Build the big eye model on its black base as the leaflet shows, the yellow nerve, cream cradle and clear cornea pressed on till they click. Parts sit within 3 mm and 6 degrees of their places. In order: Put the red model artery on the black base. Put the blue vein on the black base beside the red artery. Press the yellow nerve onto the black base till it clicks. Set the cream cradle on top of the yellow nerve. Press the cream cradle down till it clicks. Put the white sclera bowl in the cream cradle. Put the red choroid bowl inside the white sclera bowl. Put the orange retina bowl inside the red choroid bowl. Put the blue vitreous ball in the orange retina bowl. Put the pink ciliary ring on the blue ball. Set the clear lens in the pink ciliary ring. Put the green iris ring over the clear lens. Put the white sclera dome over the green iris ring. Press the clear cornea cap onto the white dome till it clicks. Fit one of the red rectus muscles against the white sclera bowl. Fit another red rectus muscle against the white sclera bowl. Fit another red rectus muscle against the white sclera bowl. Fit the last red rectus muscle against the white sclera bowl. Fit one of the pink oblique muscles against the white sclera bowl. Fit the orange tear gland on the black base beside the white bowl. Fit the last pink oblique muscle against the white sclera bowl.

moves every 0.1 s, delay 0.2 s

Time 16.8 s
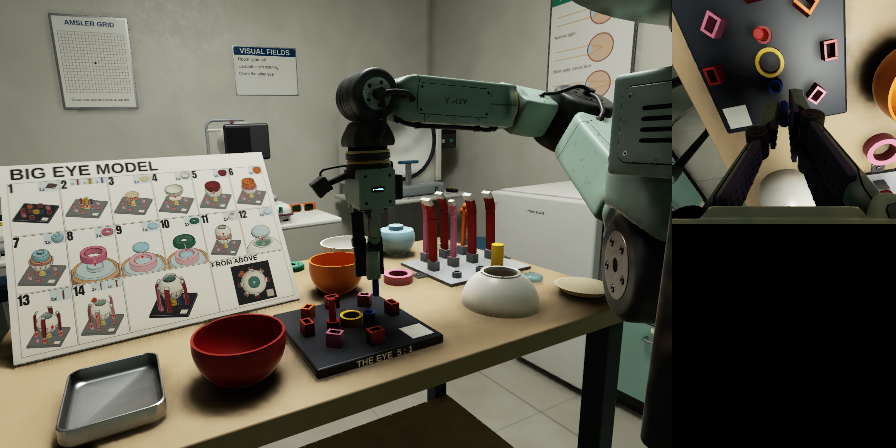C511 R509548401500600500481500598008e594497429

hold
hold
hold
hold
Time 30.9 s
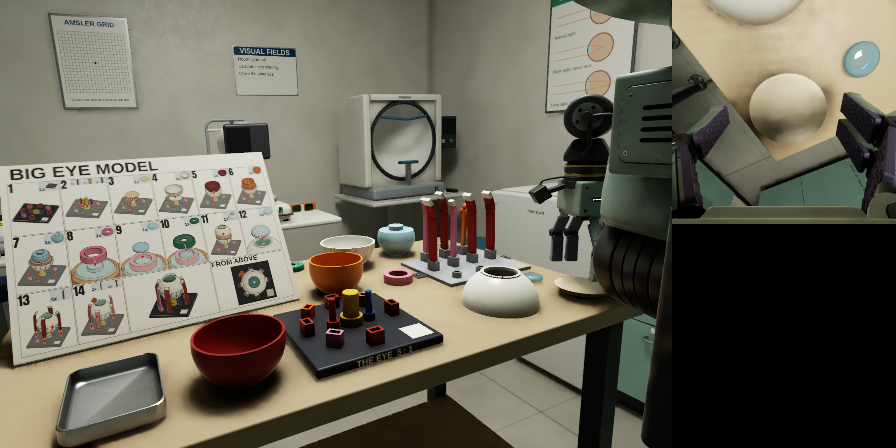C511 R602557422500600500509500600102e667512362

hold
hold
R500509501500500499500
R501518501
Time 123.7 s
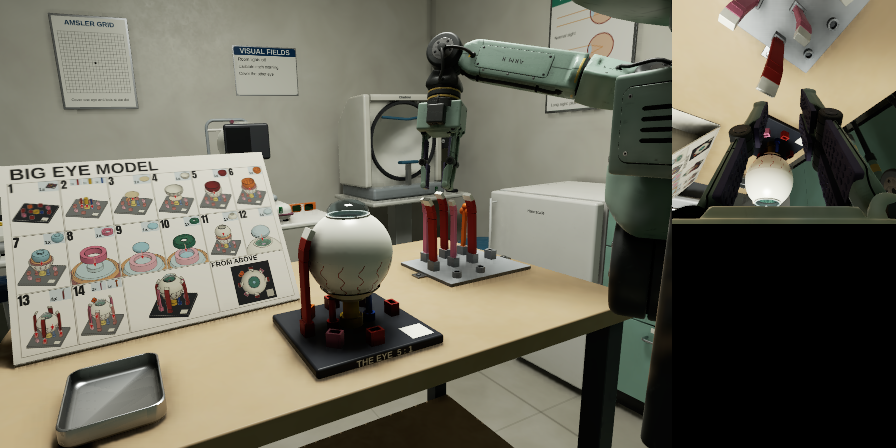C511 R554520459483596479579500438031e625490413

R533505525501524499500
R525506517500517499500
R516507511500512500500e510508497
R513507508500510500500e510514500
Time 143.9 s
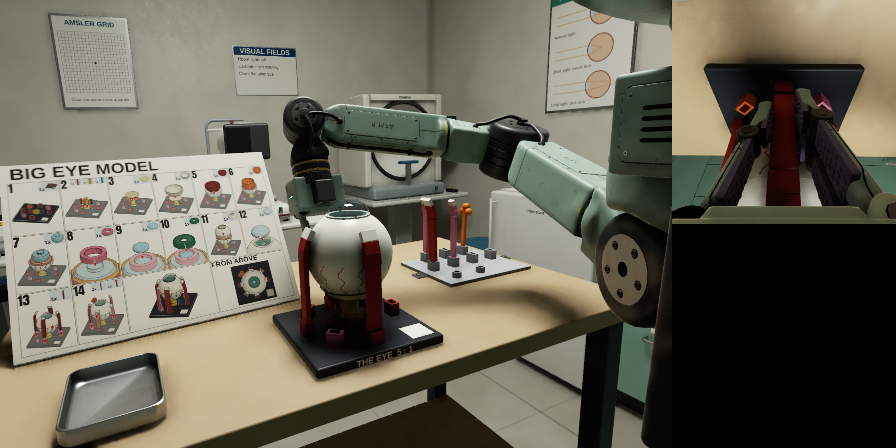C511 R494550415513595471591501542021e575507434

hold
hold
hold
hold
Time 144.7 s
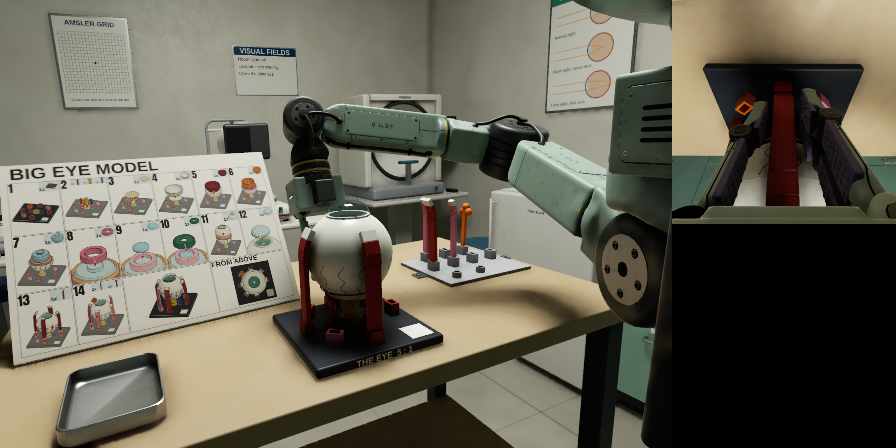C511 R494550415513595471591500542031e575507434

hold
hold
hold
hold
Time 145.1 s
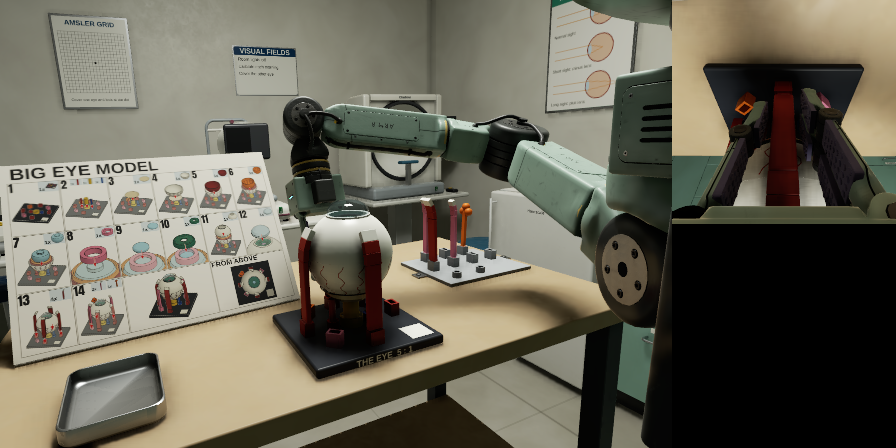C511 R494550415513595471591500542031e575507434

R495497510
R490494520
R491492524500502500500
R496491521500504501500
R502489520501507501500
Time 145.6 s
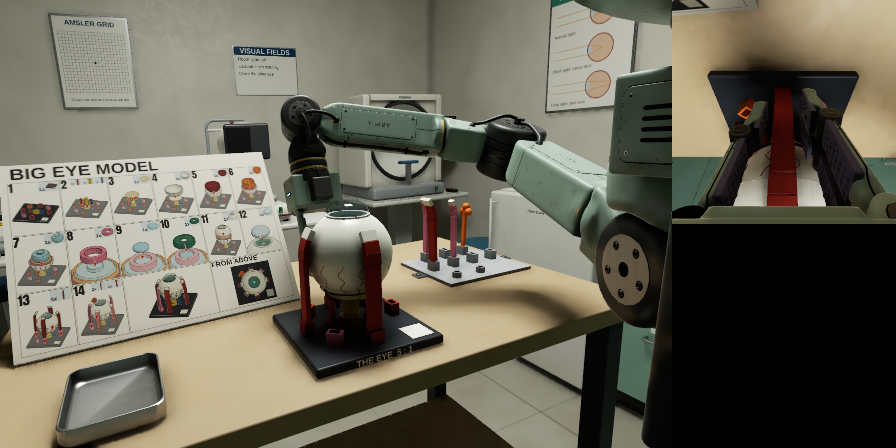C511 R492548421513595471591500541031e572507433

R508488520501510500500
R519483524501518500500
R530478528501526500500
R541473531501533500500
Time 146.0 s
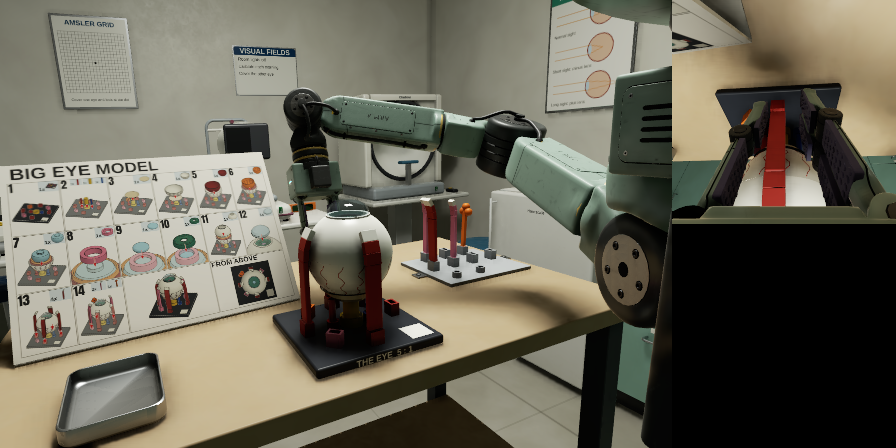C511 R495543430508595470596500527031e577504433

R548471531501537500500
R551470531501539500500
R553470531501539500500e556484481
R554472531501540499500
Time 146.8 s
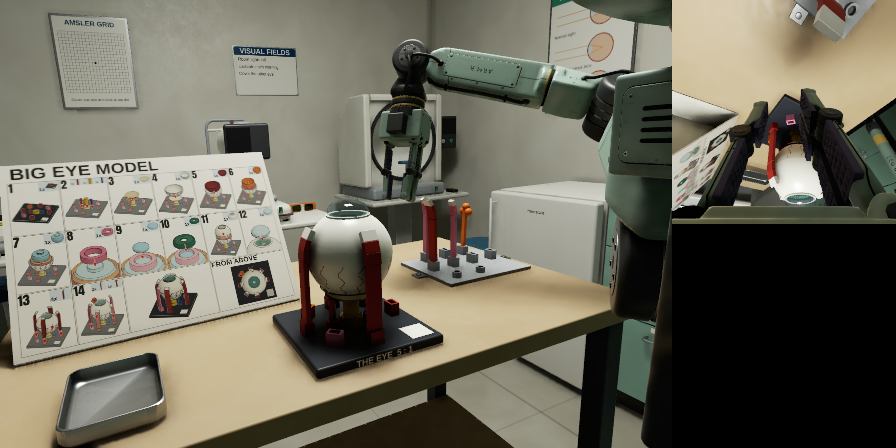C511 R533522452480596480574501433031e619492418

R524504516501518499500e518503491
R516506510501512499500e512500492
R512507507500509499500
R507505504500505499500
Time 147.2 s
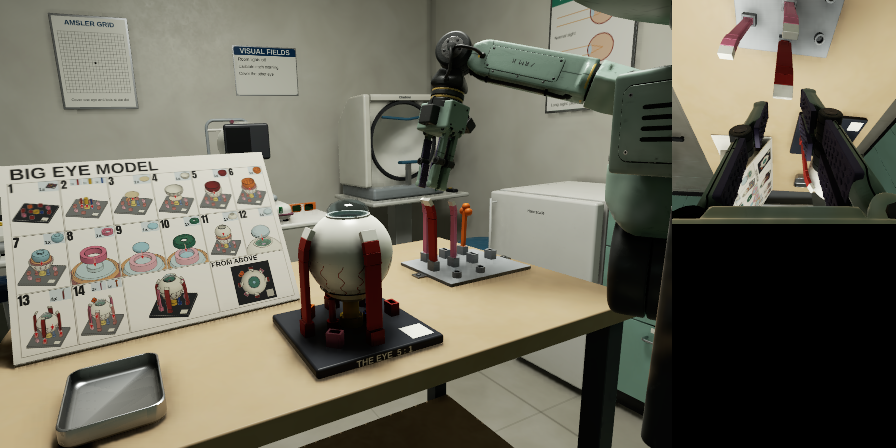C511 R548522460475596488546501411031e628493413

hold
R500500500500500500500
hold
R500502500
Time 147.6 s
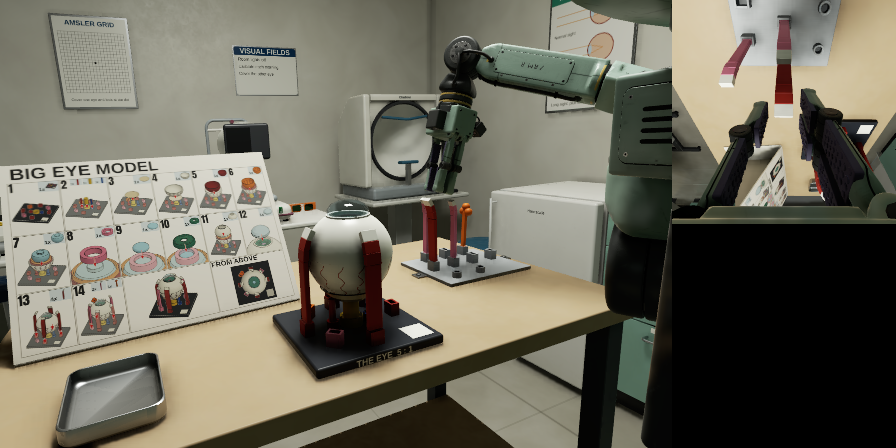C511 R549523461476596489542500409031e629493412

R499512500
R499524500
R500537500
R500544500
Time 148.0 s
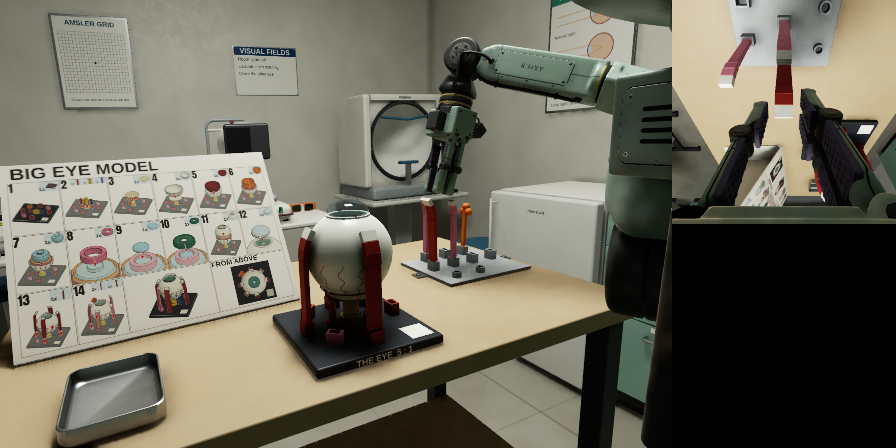C511 R549527461475596489542500409031e630495413

R500544500
R500540500
R500531500
R500520500500500500484
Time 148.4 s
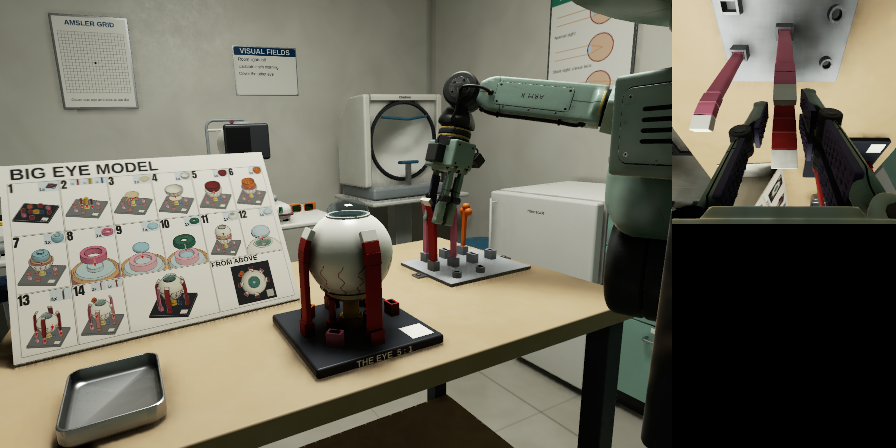C511 R549545461475596488542500409031e634503413

R500510500
hold
hold
hold
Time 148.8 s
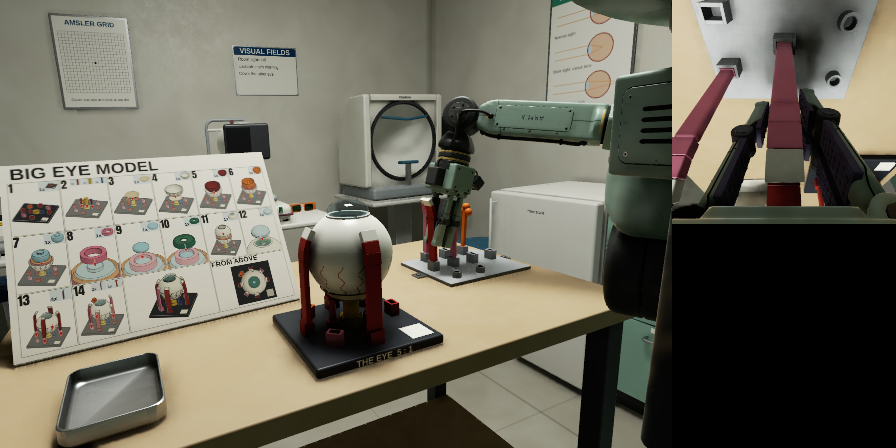C511 R549550461475596488542500409022e635505414

hold
R500498500500500500492
R500489500
R500479499
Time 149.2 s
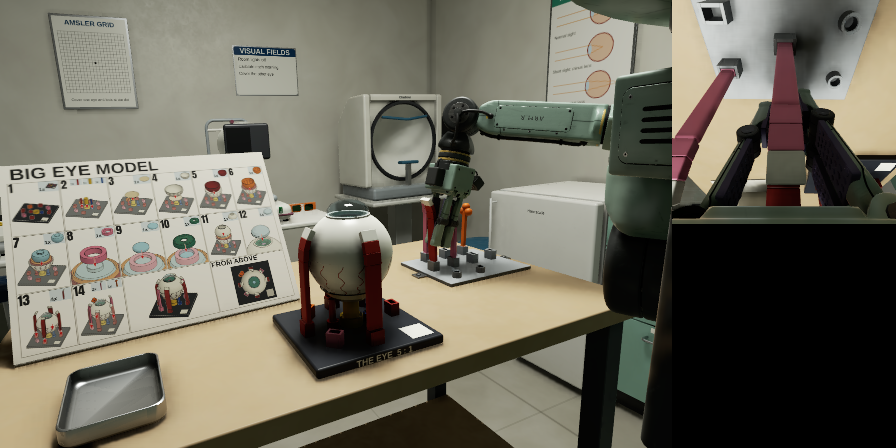C511 R549550461475596488542500409021e635505414

R498475497
R496478493e497492499
R494484488
R491487482
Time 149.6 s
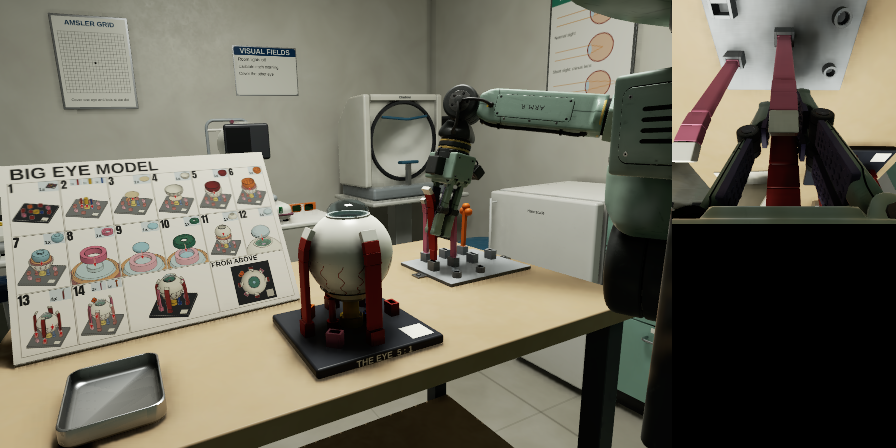C511 R549543460475596489542500409021e634501413

R487491471499500501500
R482492459499500503500
R477496447498499503500e506507499
R475499441498499503500e503513504
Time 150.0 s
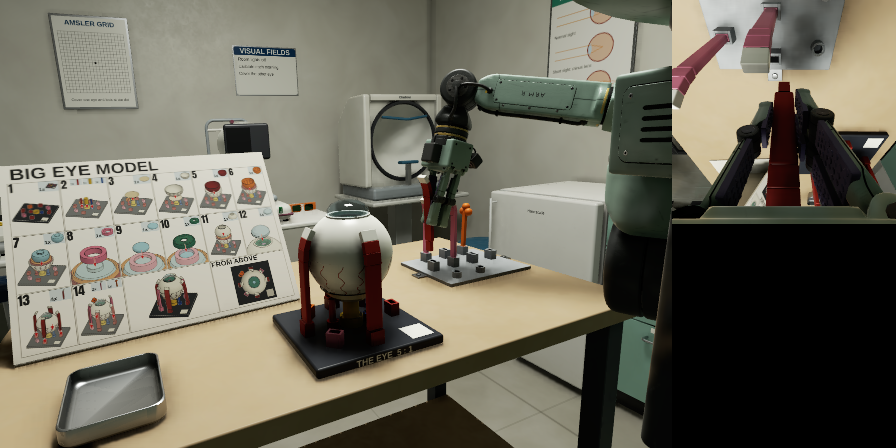C511 R544538451475596488542500409021e635498411

R473503438497500503500e502508503
R475505440497500503500e499498500
R476507445498500503500e497496501
R478509451498500503500
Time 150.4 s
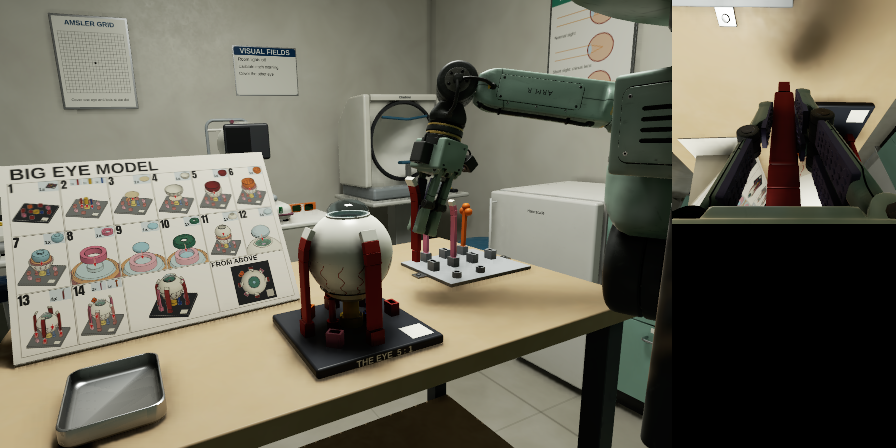C511 R532538425470595486542500409021e635500411

R483508464
R488507475498500502500
R491506483
R493507486
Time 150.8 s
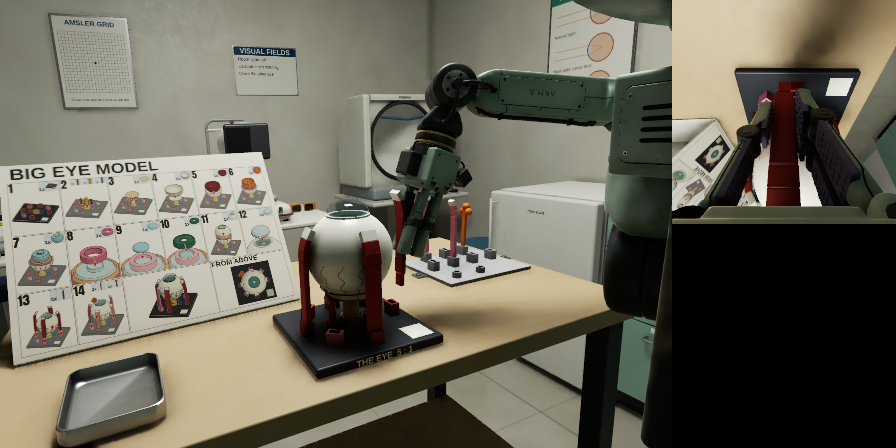C511 R524541409468593485542500409021e633498412

R495504492
hold
hold
hold
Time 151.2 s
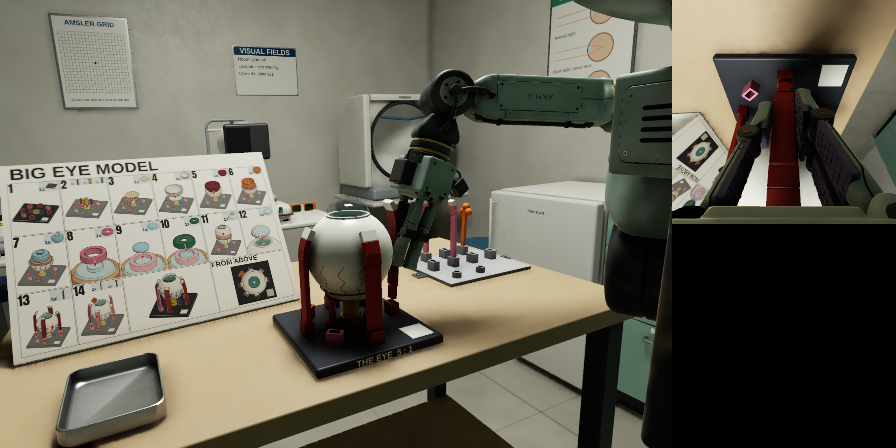C511 R522543405467593485542500409021e631497413

R500501500500500501500
R500502500
R501503500500500502500
R501504500
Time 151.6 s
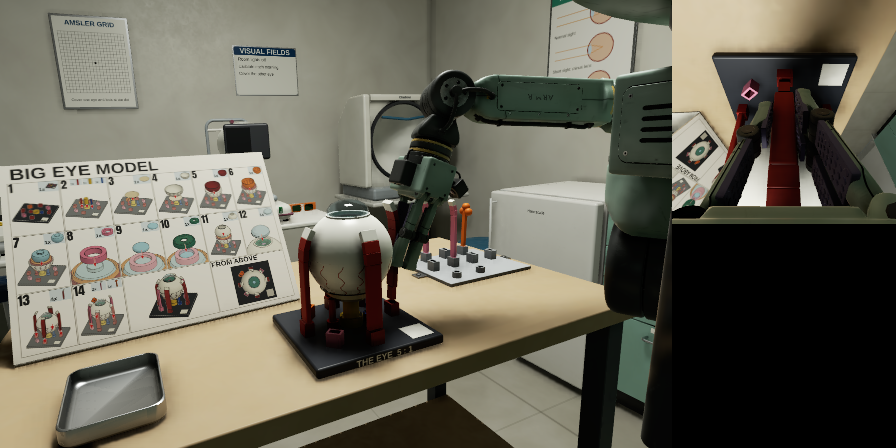C511 R522543406466593484542500409021e632498413

R500505499501500500500
R499505499
R499504499501500498500
R499503500
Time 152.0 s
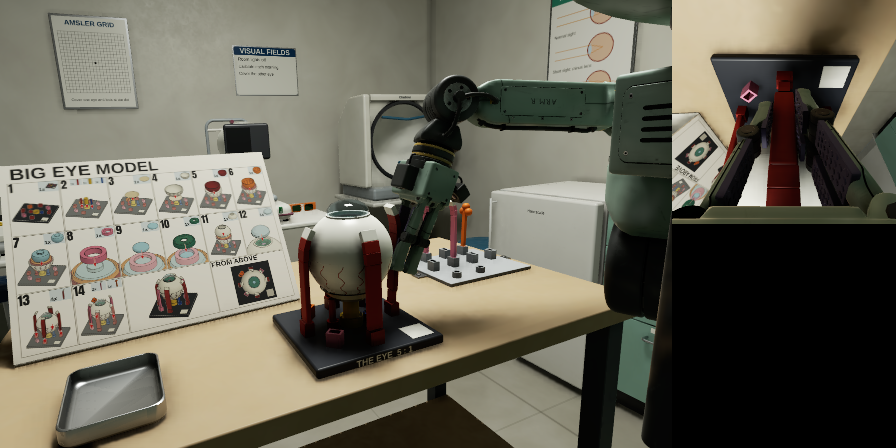C511 R522545405466593485542501409021e632498413

R499503500501500499500
R499504500501500499500
R499504500501500498500
R499505500
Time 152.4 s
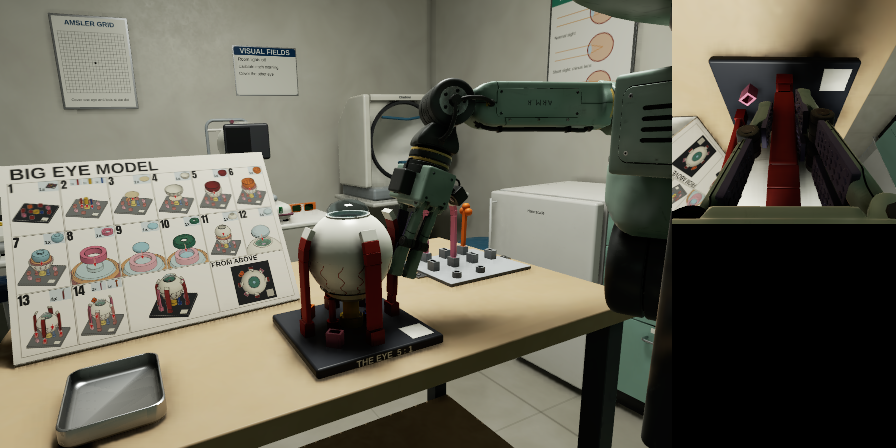C511 R521546405468594486542501409021e631497413

R499505500501500499500
R500505500
R500504500
hold
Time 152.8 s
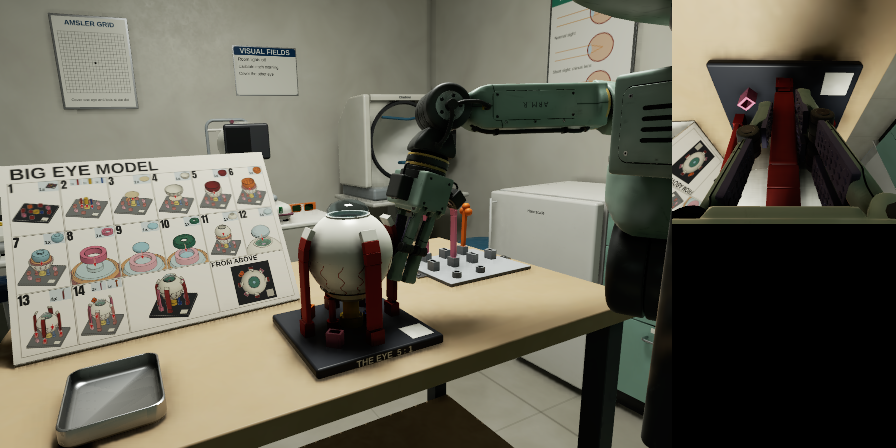C511 R521548405469594487542501409021e630496413

hold
R500500500500500499510
hold
hold
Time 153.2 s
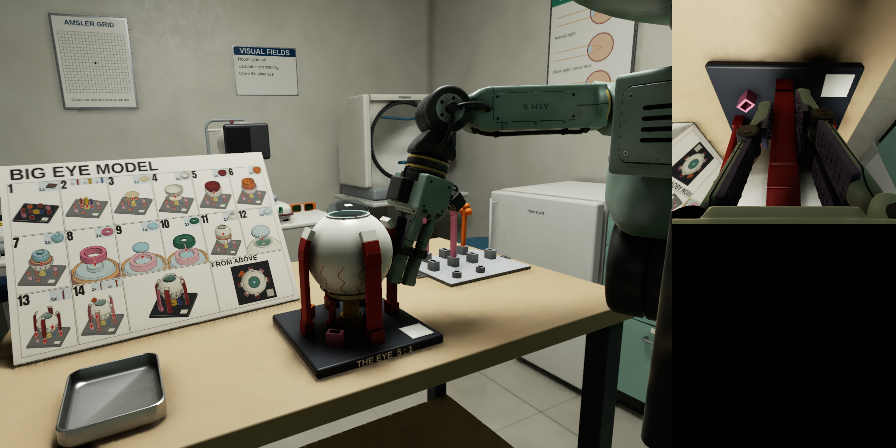C511 R521549405470594486542500409022e630496414

hold
hold
hold
hold
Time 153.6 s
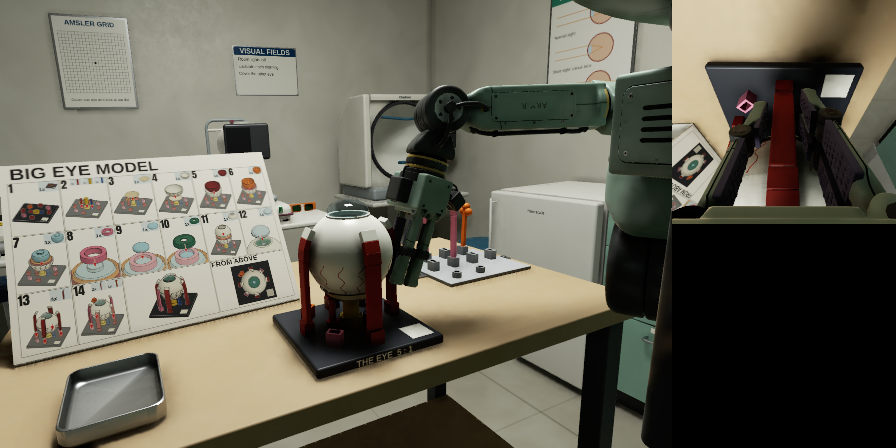C511 R521549405470594487542500409031e630496414

hold
hold
R510497505
R519494510e519510492
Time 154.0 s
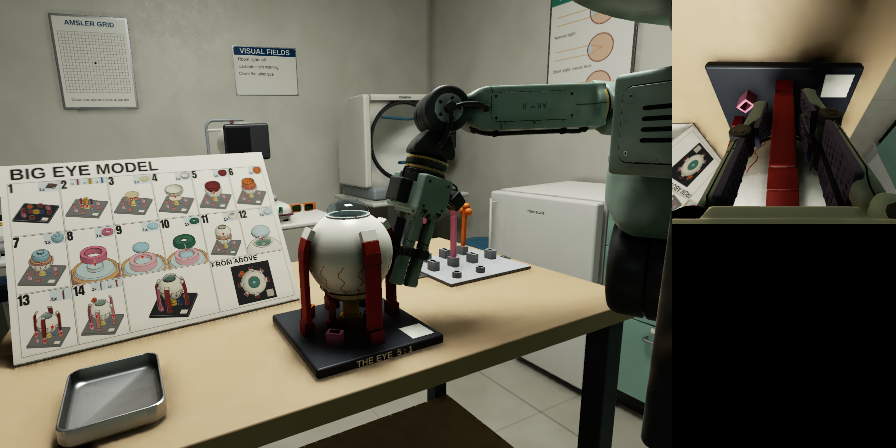C511 R521549405470594487542500409031e630496414

R521492513e521511491
R519492514e516509492
R519490519e514508492
R521486526500500500494
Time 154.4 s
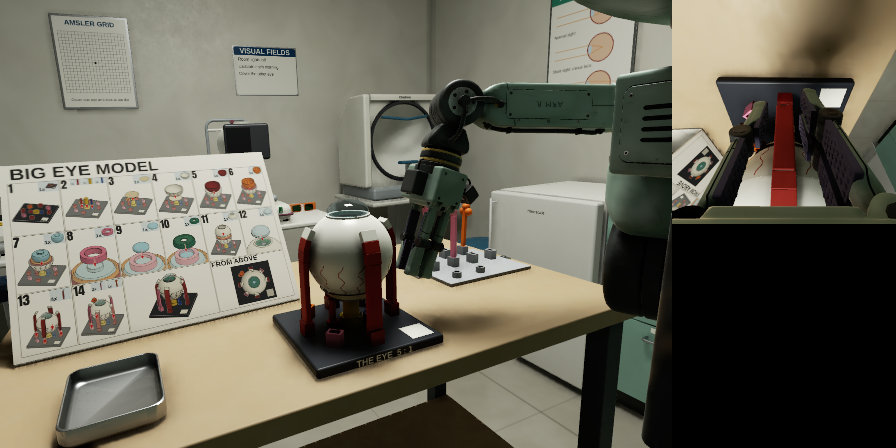C511 R530546410470594487542501409031e637500410

R525478540
R528473551501500499500
R528470558
R527470560
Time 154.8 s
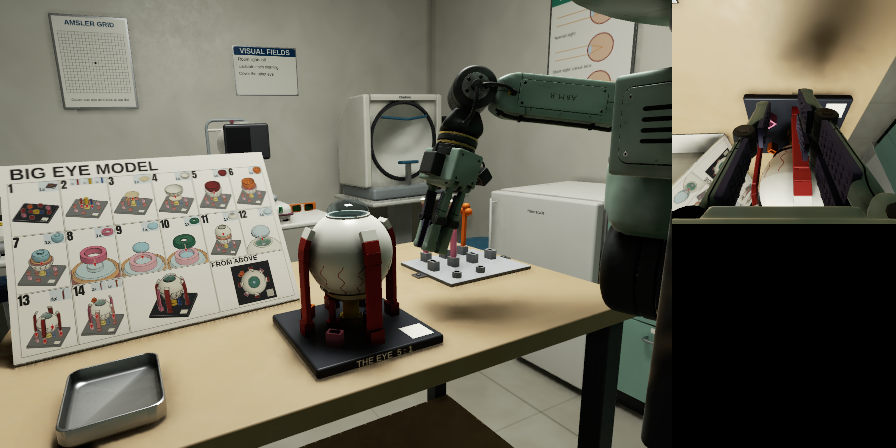C511 R539538424470594487542501409025e642502406

R526471561500501498500e490496508
R526473562
R523479556
R520487546501500499500
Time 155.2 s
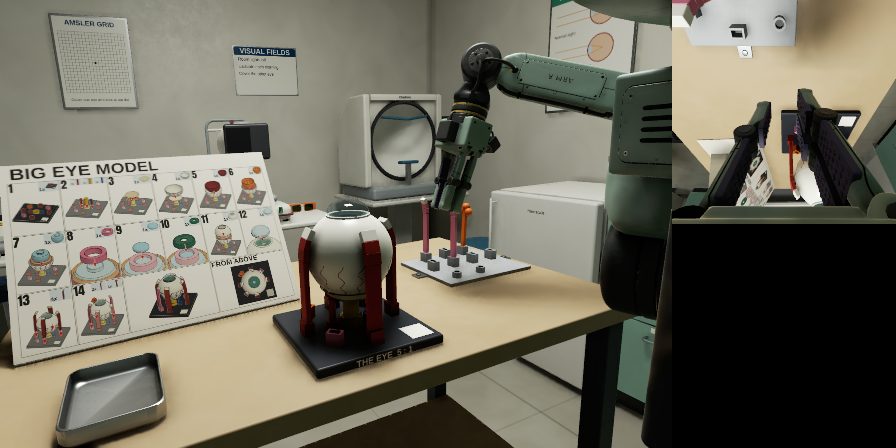C511 R551526448471595486542500409025e638501409

R516494535
R512501525502500499500
R509507517
R508510513501499499500
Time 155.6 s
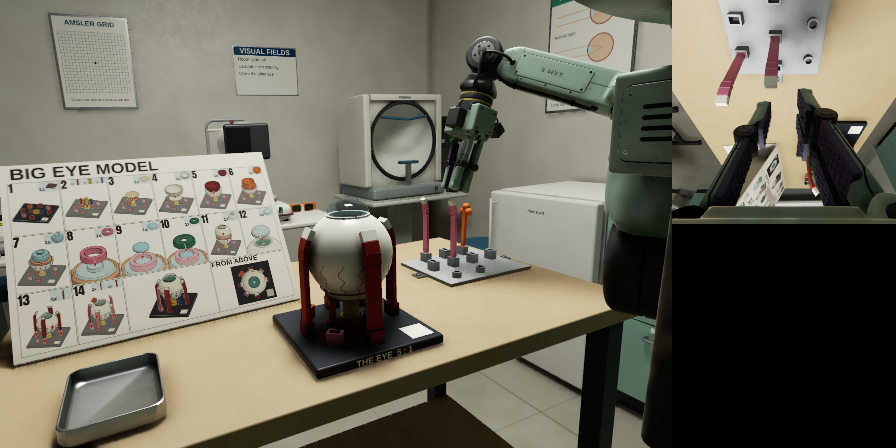C511 R560523464471595487542500409025e635500412

R505507508
hold
R500500500
hold
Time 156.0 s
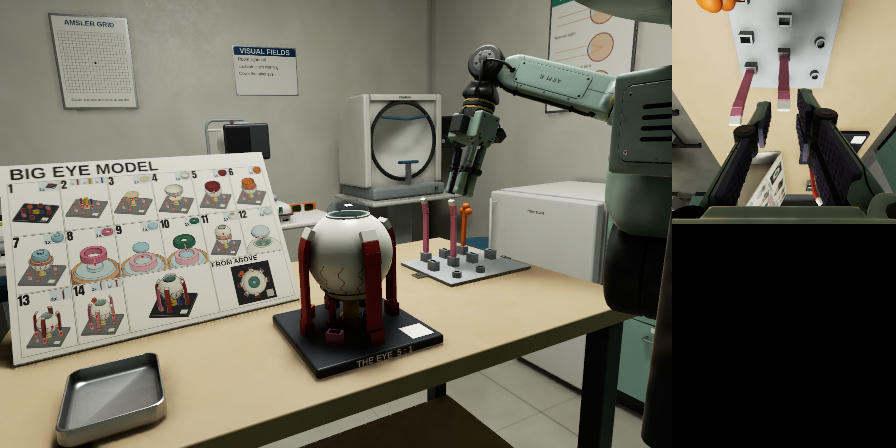C511 R561525467472595487543500410025e635502413

R500502500
R500511500
R500523500500501499500
R501536500
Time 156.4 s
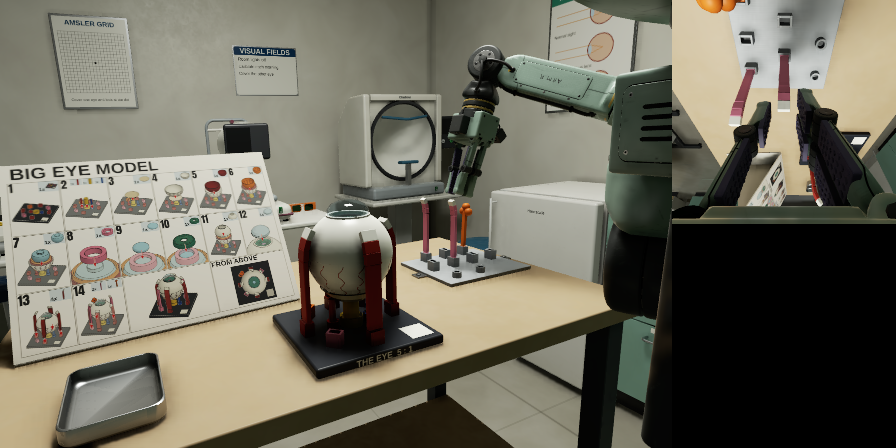C511 R561527466472595487543500410025e635502413

R501543500
R501543500e510526501
R500539500e507521501
R500529500e505514500
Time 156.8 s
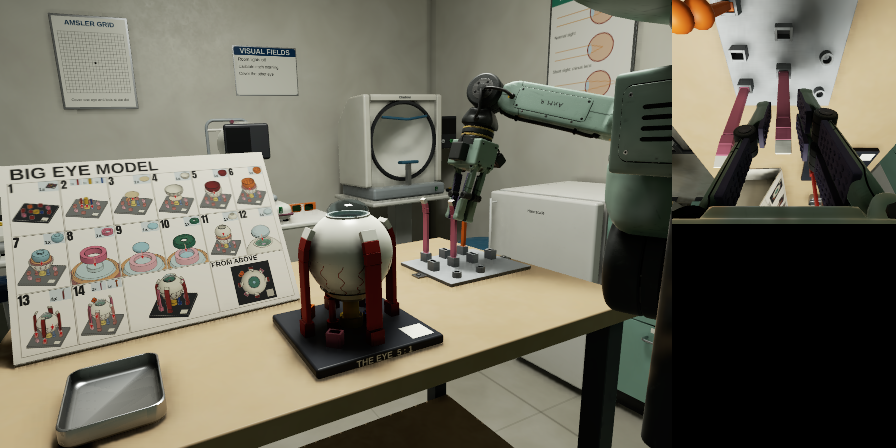C511 R562545466473595487542500409025e639510413

R501519500501500500483e504509499
R500509500
hold
hold
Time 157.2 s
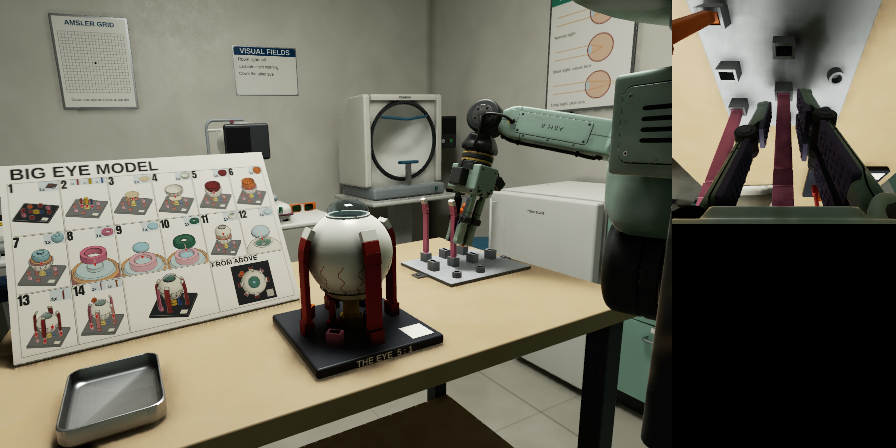C511 R562552466473596488542501409014e641515412

hold
hold
R500497500500500500494
R500488500
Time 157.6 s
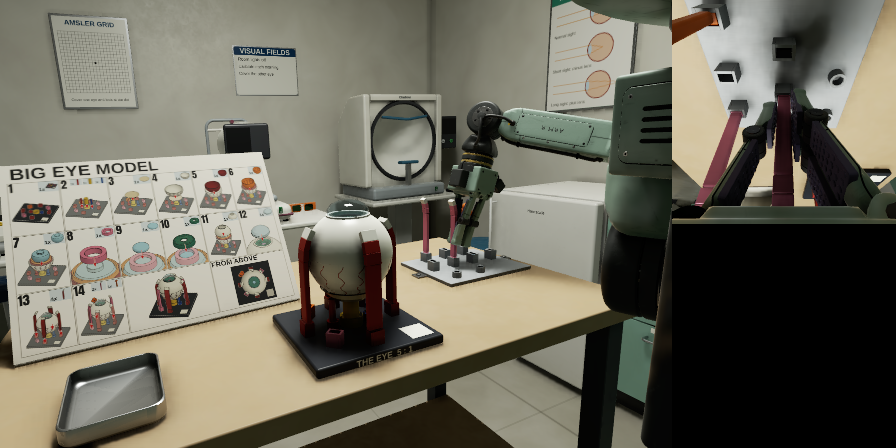C511 R562552466473596488542501409013e641515412

R500477500
R499473497500497500500
R497476492500494499500
R495482487500489499500
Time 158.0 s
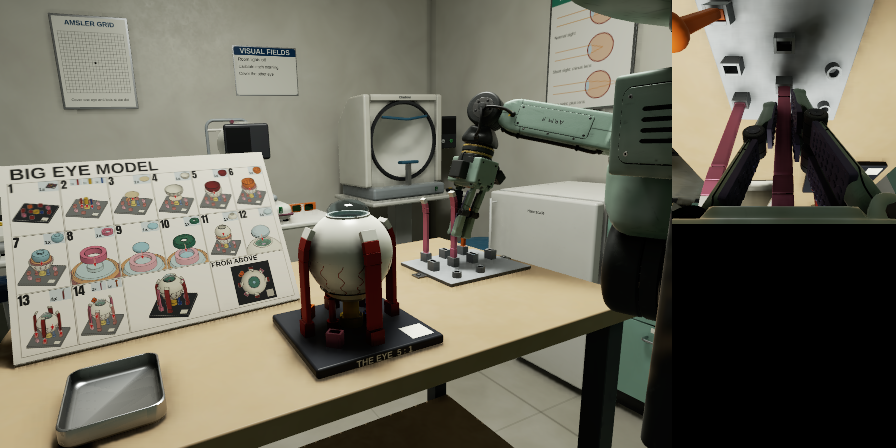C511 R562545466473596488543501410013e639511412

R493485481500484500500
R490488470499476500500e495491501
R486488459500467499500e493487501
R483490449500458499500e489490505
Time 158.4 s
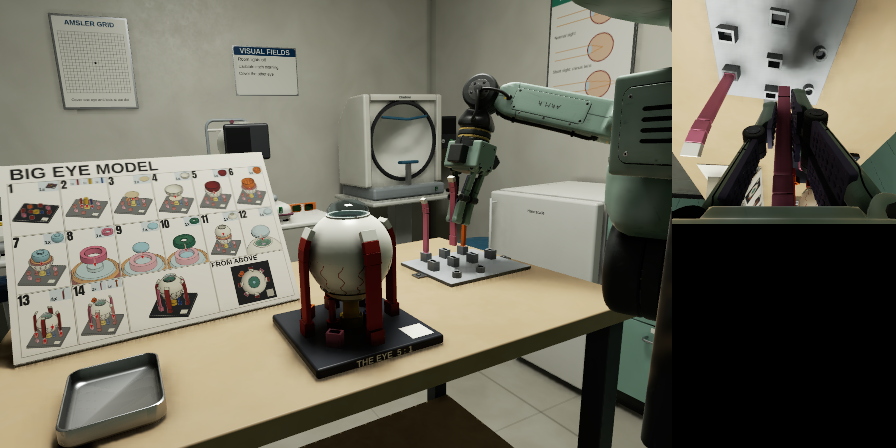C511 R558538456478596481567501425013e637508413

R482493446500454499500e487489505
R481495444500453500500e484487506
R480496443500453500500e480491510
R480497442500452500500
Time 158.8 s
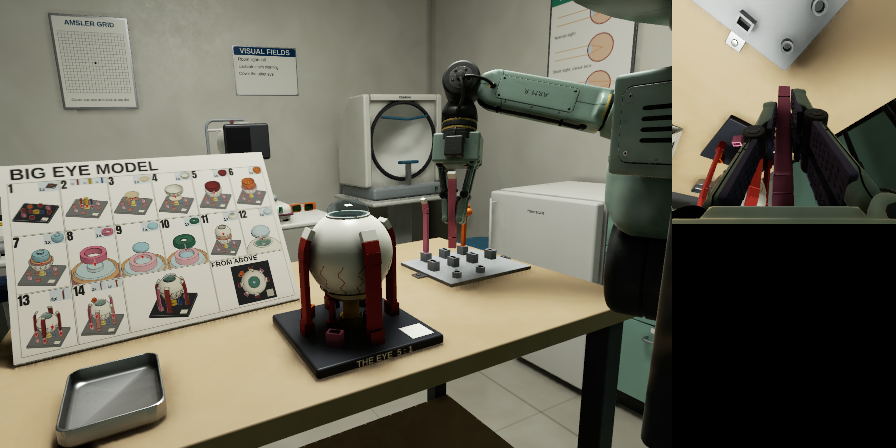C511 R550535435494596474598500480013e633503415

R481498444500452500500e473494514
R481497445500453500500e470486511
R480497444500453500500e463487513
R480498444499453500500
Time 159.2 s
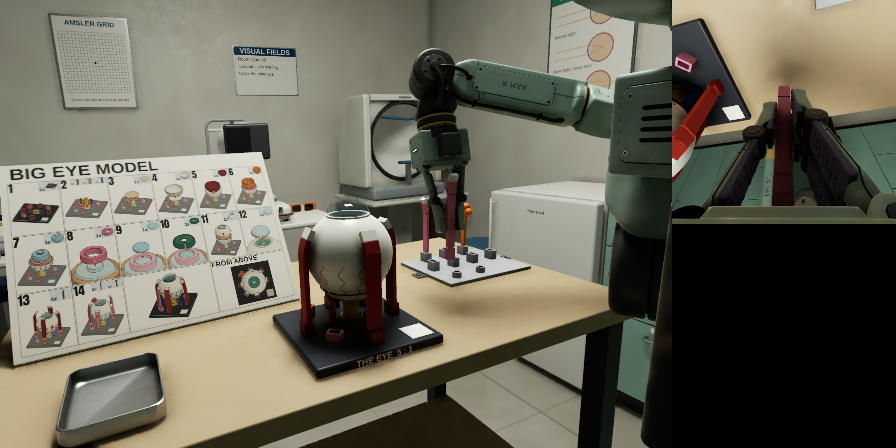C511 R541533412512597477589500545013e622499420

R479499444499452500500
R479498447500454501500
R477498446500452501500
R476500449499454501500
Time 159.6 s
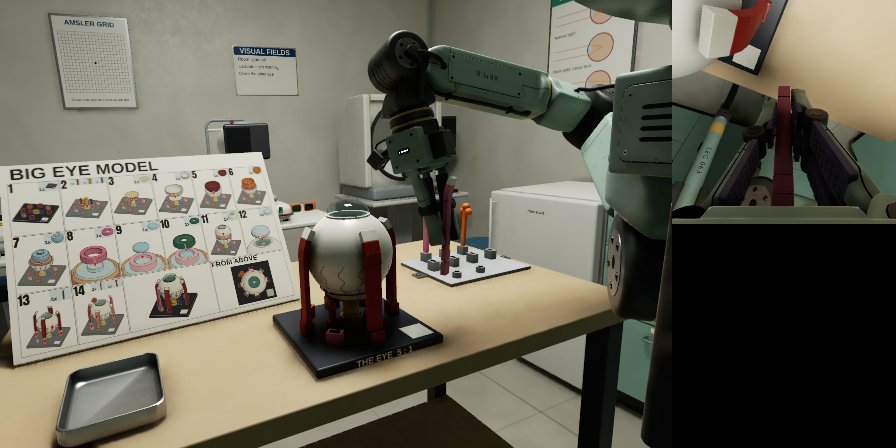C511 R532533390523597490541499591013e602496427

R473502452499453500500
R468506458499453500500
R462509464499453500500
R457512475499453500500e437502485
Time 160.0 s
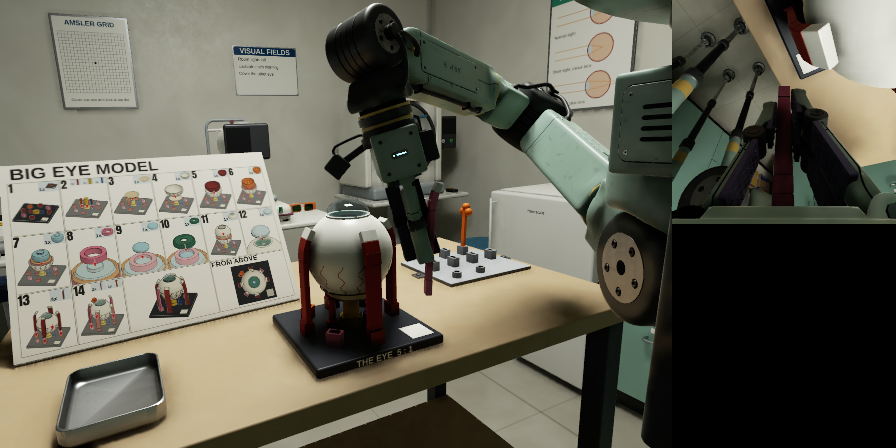C511 R519534372525597507476500597013e572495429

R456514485500454499500e449502484
R458515498502456499500e465498485
R463515510503461498500e478502491
R474512517504470498500e493498496
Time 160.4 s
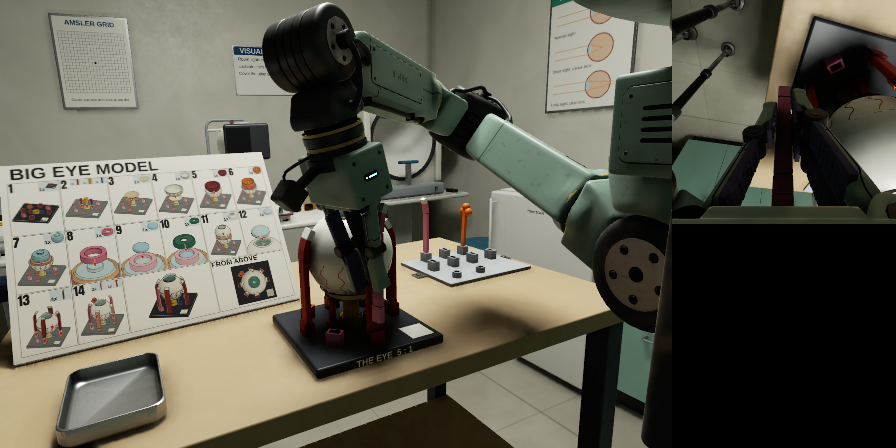C511 R502540367519596522423501564013e549495423

R483510518504478499500e502495498
R490508518504485500500e506496501
R494507516504489499500e504501503
R497505511503493499500
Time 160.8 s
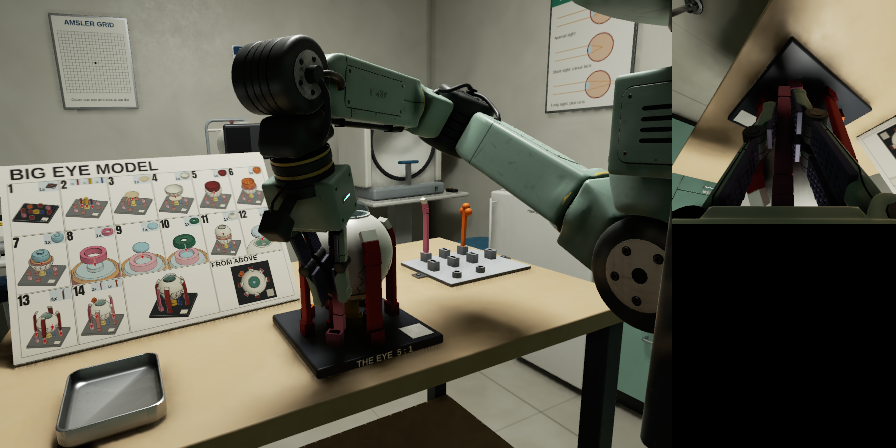C511 R496544374514594531408501538013e548494422

hold
hold
hold
hold
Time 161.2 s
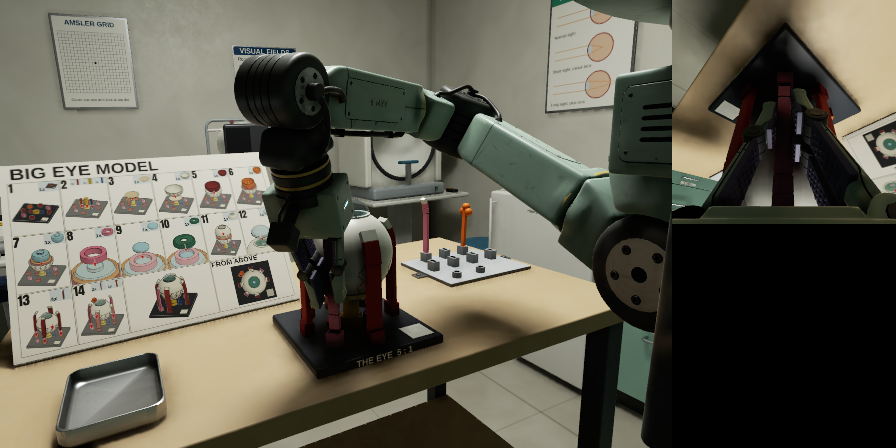C511 R496545376513593534406500534013e548495422

R499502500501500500500
R499503500
R499504500501500500500
R500504500
R500505500
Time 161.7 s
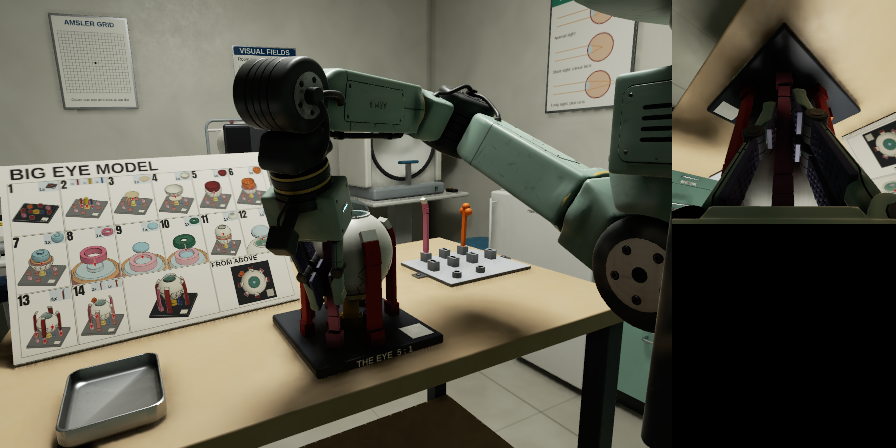C511 R495546376513593535406500534013e547495422

R500504500499500500500
R500504501498500500500
R501504502498500501500
R501503501498500501500
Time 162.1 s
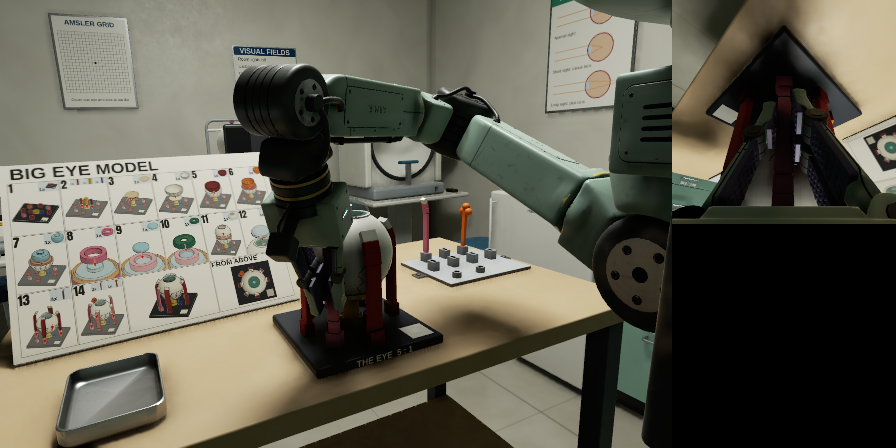C511 R495548377513593533406501534013e547496423

R500504501
R500505501499500500500
R500506501
R500505501499500500500
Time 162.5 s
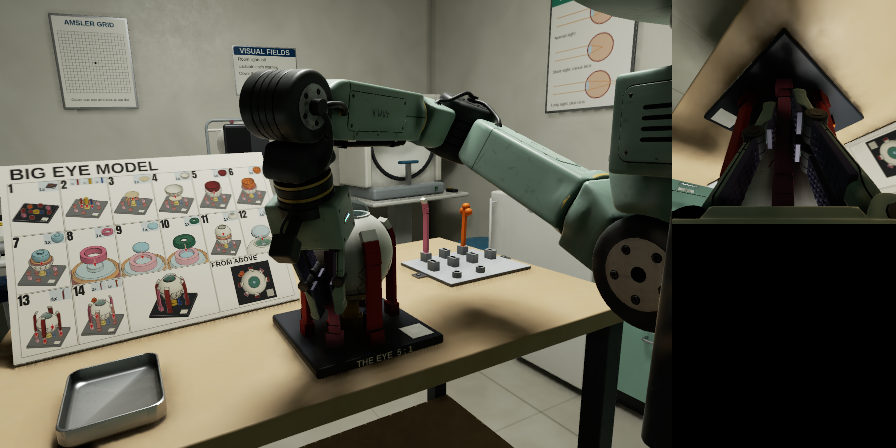C511 R495549377512594531406500534013e549498424

R500504501
hold
hold
hold
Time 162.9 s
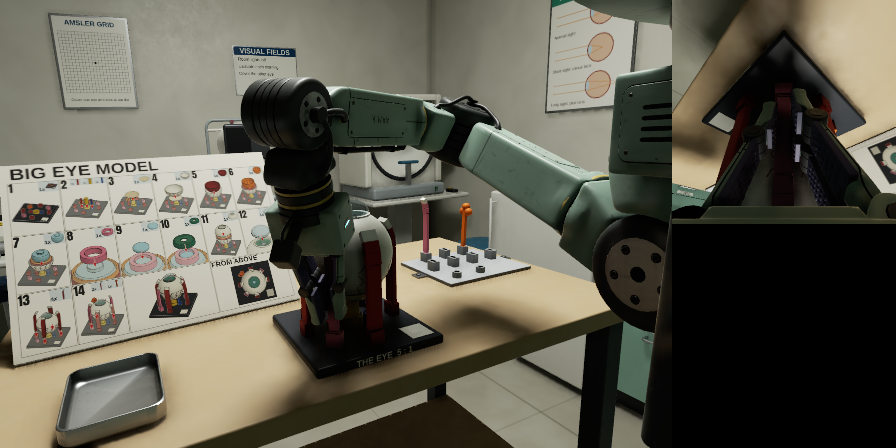C511 R495551377512594531406501534013e549499425

R500501500500500500510
hold
hold
hold
hold
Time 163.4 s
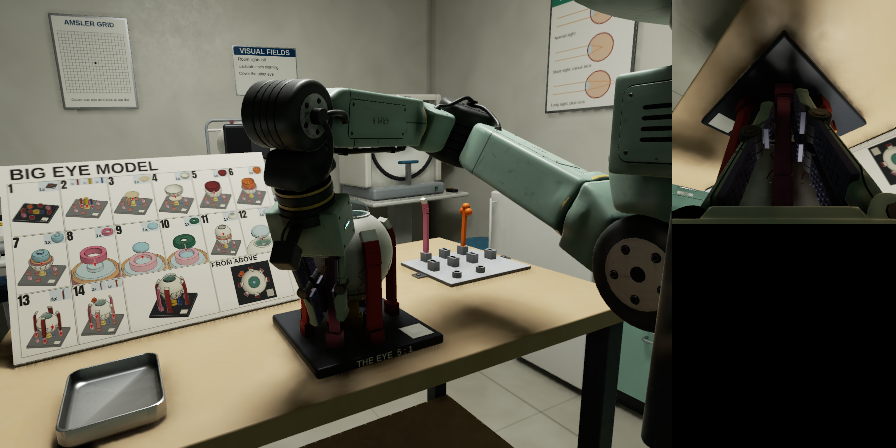C511 R495551377512595530406501534023e549499425

hold
hold
hold
R497496489
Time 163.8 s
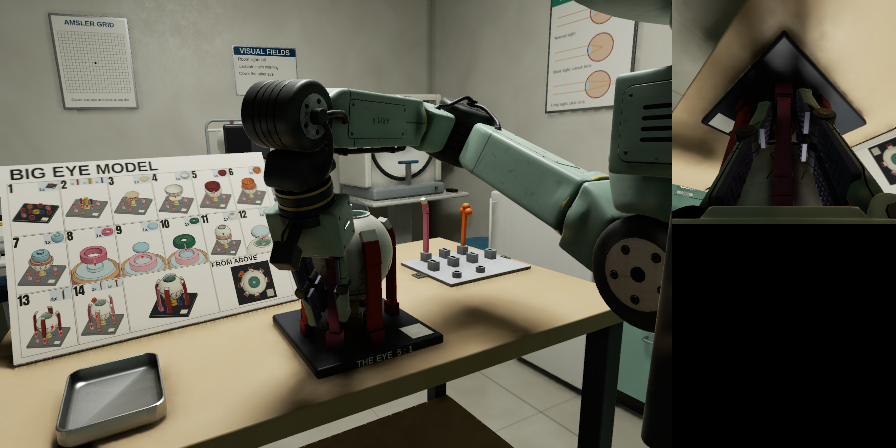C511 R495551377512594531406501534023e549499425

R494493479500501500500
R497491475500503501500
R503491479499506501500
R511490485498510501500
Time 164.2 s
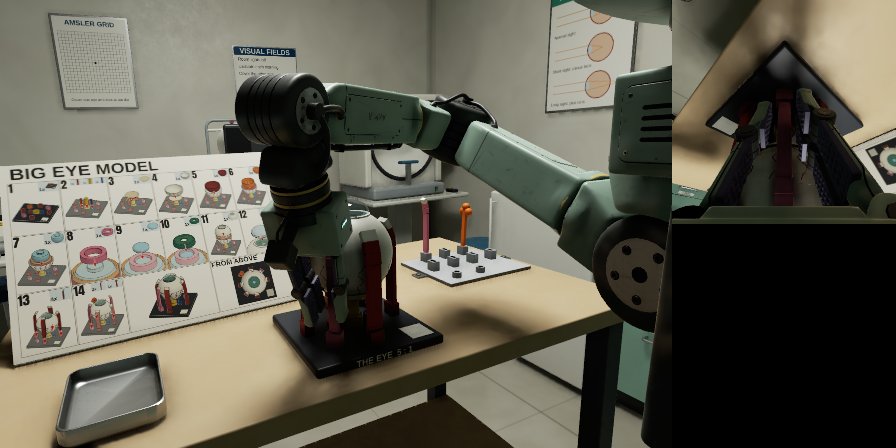C511 R494549372512594531406501535023e544496421

R518489489497515501500
R531486494496524502500
R544482500495533503521
R553478511496540503500
